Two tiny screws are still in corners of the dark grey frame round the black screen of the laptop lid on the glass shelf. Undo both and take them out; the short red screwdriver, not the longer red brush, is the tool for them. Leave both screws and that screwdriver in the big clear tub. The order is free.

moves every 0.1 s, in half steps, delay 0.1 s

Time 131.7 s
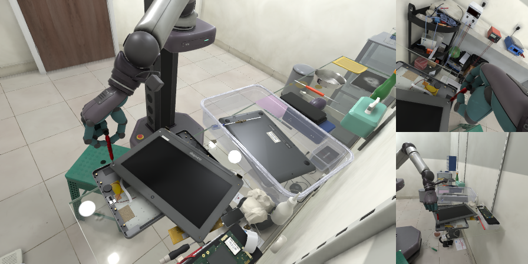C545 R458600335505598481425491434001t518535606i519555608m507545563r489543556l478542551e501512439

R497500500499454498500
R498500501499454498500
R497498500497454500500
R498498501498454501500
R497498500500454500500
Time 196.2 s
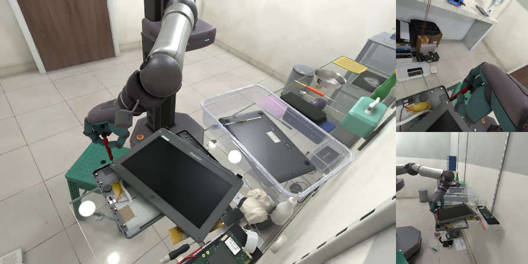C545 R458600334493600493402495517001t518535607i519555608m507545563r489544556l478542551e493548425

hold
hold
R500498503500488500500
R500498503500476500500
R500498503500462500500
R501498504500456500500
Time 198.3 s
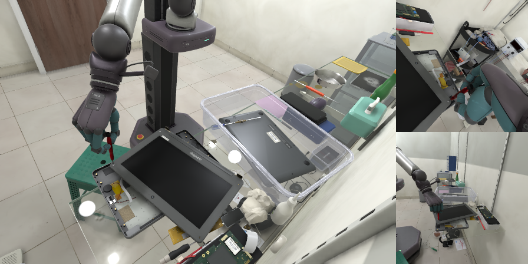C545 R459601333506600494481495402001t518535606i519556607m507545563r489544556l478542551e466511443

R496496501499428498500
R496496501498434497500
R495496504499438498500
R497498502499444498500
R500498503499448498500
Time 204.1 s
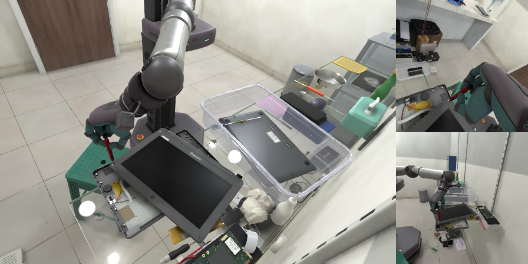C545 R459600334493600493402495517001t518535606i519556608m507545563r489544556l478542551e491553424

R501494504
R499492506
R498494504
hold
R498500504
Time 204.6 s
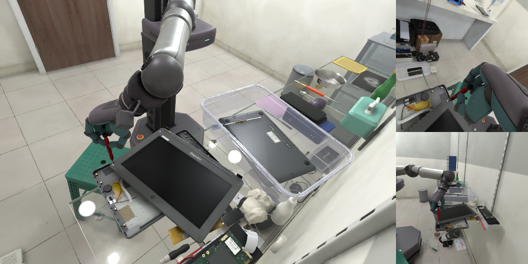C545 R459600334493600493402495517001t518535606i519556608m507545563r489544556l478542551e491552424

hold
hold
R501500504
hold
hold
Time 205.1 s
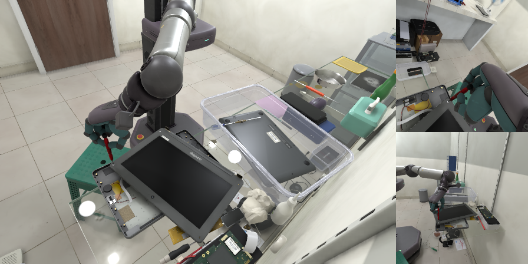C545 R459600334493600493402495517001t518535606i519556608m507545563r489544556l478542551e491552424

hold
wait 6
R501500504
hold
hold
hold
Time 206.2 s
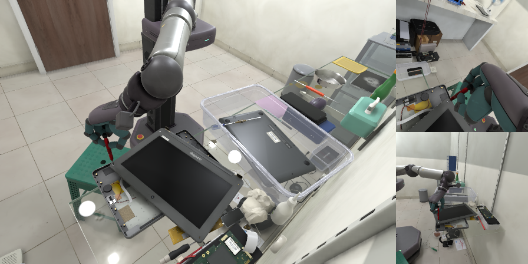C545 R459600334493600493402495517001t518535606i519556608m507545563r489544556l478542551e492551424

R500500503
hold
hold
hold
R500500503500488500500
R500500503500474500500
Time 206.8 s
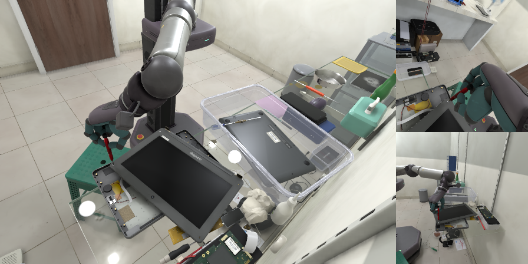C545 R459600334493600493402495517001t518535606i519556608m507545563r489544556l478542551e492552424

R501498504500462500500
R499500506497456500500
R499500506497450500500
R501500504498446501500t500504499i501494497
R501500504500442500500
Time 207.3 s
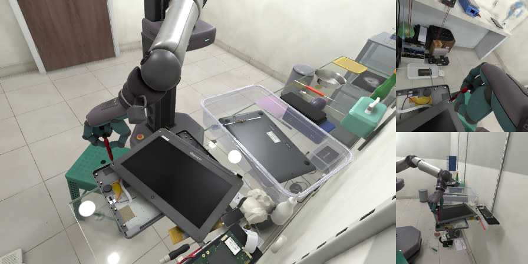C545 R458601333495600491400495494001t518535606i519556608m507545563r489544556l478542551e499532429

R501500504500438500500
R498500504500432500500
R498500504500428500500
R498500501498422501500
R498500501500418500500
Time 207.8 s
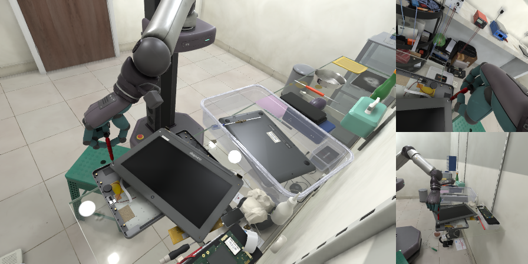C545 R459601334500600490413495452001t518535606i519555608m507545563r489544556l478542551e498518435

R498500501499416498500e391456529
R498502501499414498500
R498502501499414498500
R498500501498414501500
R497498500497418500500
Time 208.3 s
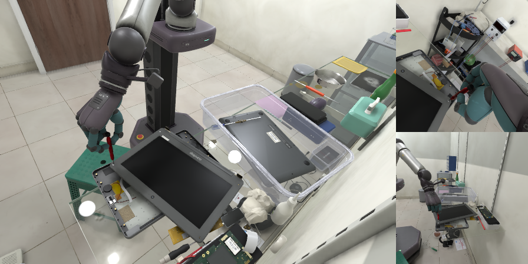C545 R459601334505600492454496411001t518535606i519555607m507545563r489544556l478542551e478509441

R497496500497420500500
R496496501499424498500
R493496501499428498500
R491496502499434498500
R492496503498438497500
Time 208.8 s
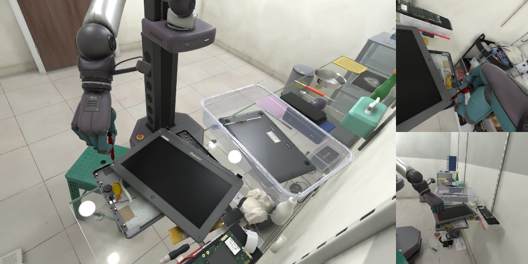C545 R460601333508600496507495400001t518534606i519555607m507545563r489544556l478542551e449519445

R497496502499444498500
R498498501499448498500
R498498501499452498500
R498498501499456498500
R500498503500468500500
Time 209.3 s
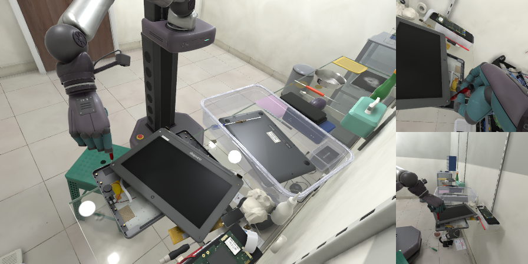C545 R459601333510600499545494411001t518534607i519555608m507545563r489544556l478542551e440533444

hold
R501496504
R498492504
R500490503
R500490503500504500500
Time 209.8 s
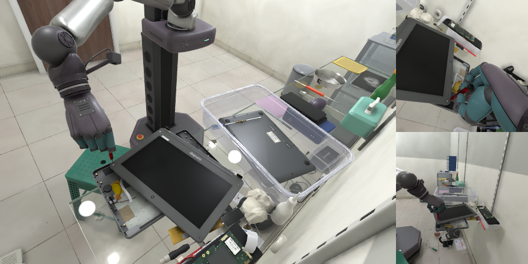C545 R459601333510600500557494418001t518534607i519555608m507545563r489544556l478542551e441538441

R500492503502524499500e491478515
R500494503503550500500
R500496503503576500500
R501496504501594502500
R502500506500606500500
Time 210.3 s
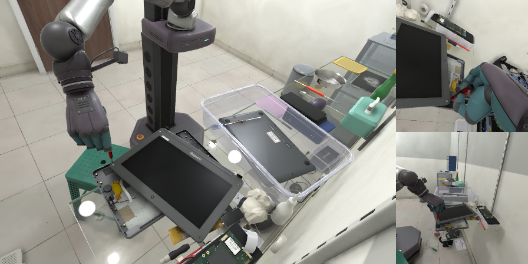C545 R459599333510600500538496408001t518534607i519555608m507545563r489544556l478542551e441531444

R499498506500610500500
R496496505497612500500
R495492504498614501500t500506498i501495498
R495490504497616502500
R497488502498622504500
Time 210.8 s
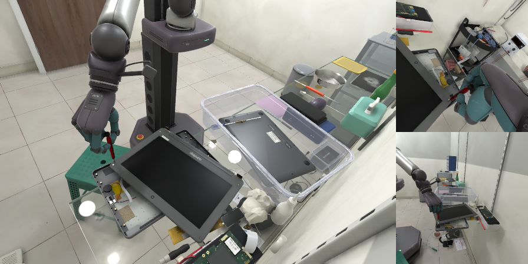C545 R459601334508600495466498406001t518535607i519555608m507545563r489544556l478542551e468510443

R498488501498632504500e654560454
R503488500498634504500e612592446
R504492502498630504500e566616441
R507496502500610503500
R506498505501586502500
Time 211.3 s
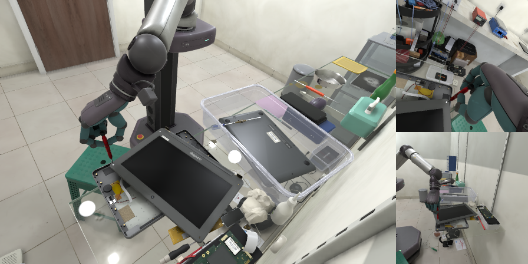C545 R457599334500600490406497467000t517535607i519555608m507545563r489544556l478542551e496520434

R506500505503566500500
R505500506503552500500
R505502506503534500500
R503504508500518500500
hold
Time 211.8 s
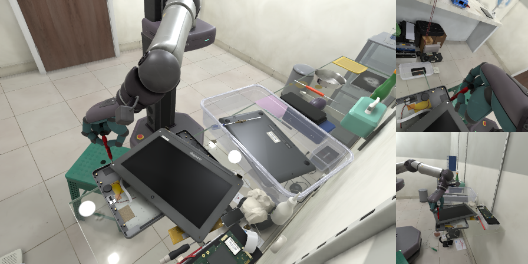C545 R458599334495600492401496515000t517535607i519555608m507545563r489544556l478542551e493545425

hold
R501498504
hold
hold
R500500503
hold
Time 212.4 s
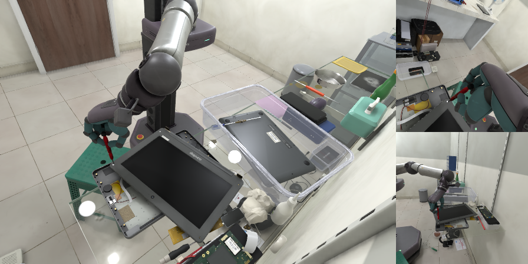C545 R458600334495600492402496517000t517535607i519555608m507545563r489544556l478542551e493546425

R498502504
hold
R500500503
R500500503t502505498
hold
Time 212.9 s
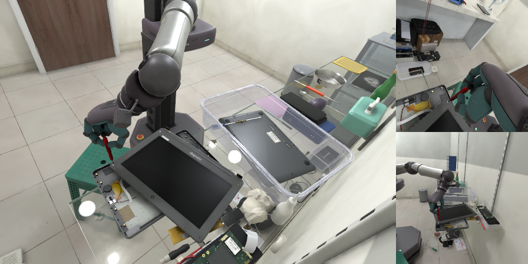C545 R458600334495600492402496517000t517535607i519555608m507545563r489544556l478542551e493547425

hold
hold
hold
R501496504
R501492504
R502492506
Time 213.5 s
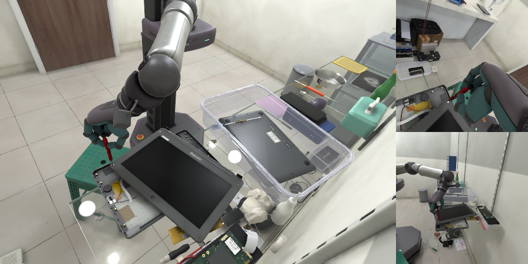C545 R458601334495600492402496517000t518535607i519555608m507545563r489544556l478542551e493547425

R503494508
hold
R502500506
hold
R498502504
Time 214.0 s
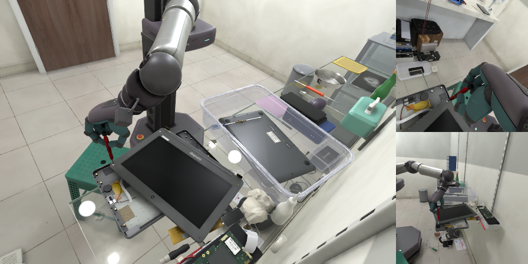C545 R458600334495600492402496517000t518535607i519555608m507545563r489544556l478542551e494545425

hold
hold
R500500503
hold
hold
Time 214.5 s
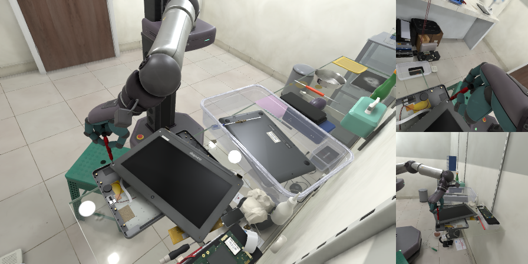C545 R458601334495600492402496517000t518535607i519555608m507545563r489544556l478542551e494545425

hold
R501496504
R501494504
hold
R501494504
R501496504
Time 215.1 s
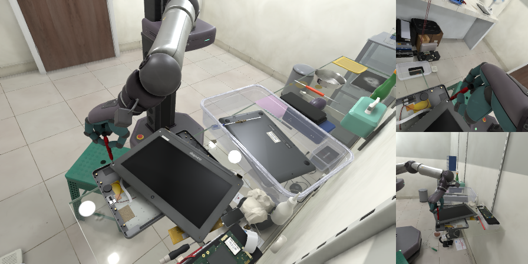C545 R458600334495600492402496517000t518535607i519555608m507545563r489544556l478542551e493545425

R501498504
R501500504
hold
R501500504
R500500503
hold
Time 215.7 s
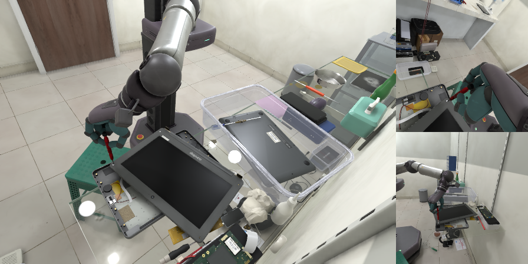C545 R458601335495600492402496517000t518535607i519555608m507545563r489544556l478542551e494544425

hold
hold
R500498503500488500500
R500498503500474500500
R500498503500460500500
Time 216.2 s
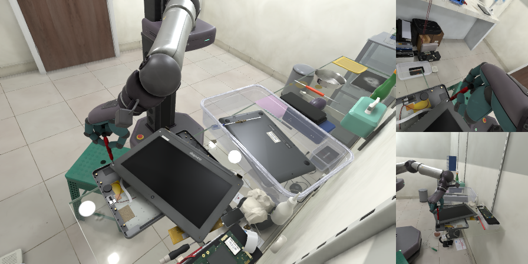C545 R458601334495600492401496514000t518535607i519555608m507545563r489544556l478542551e494544425

R501498504500454500500
R500498503500450500500
R500498503500446500500
R500498503500442500500
R500498503500438500500
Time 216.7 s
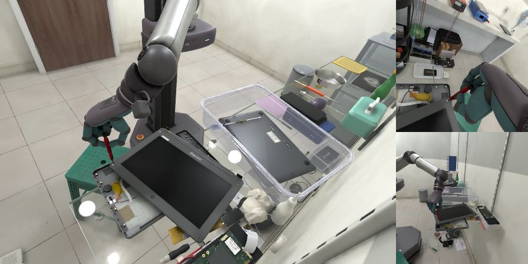C545 R458601334498600491402496481000t519535607i519555608m507545563r489544556l478542551e498527431

R498498501498432501500
R498498501497426500500
R497498500497422500500
R498500501499418498500
R500500500500416500500
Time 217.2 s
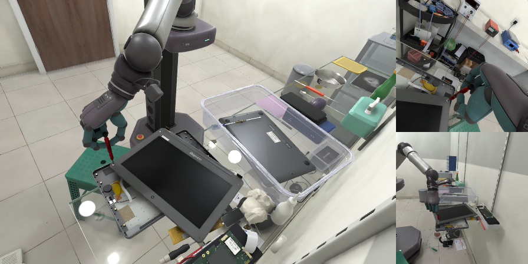C545 R458601334502600491423496437000t519535607i519555608m507545563r489544556l478542551e493514437

R500500500500414500500
R500500500500414500500
R499500498499414498500
R499500498499418498500
R499498498497420500500e347562525
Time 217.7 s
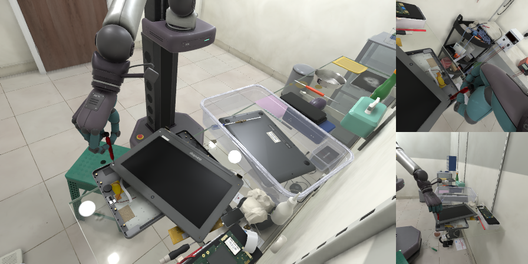C545 R459601334507600495471497404000t519535607i519555608m507545563r489544556l478542551e469510442

R499498498497424500500
R497498500499428498500
R496498501499434498500t499505498
R496498501500440497500
R498498501499444498500
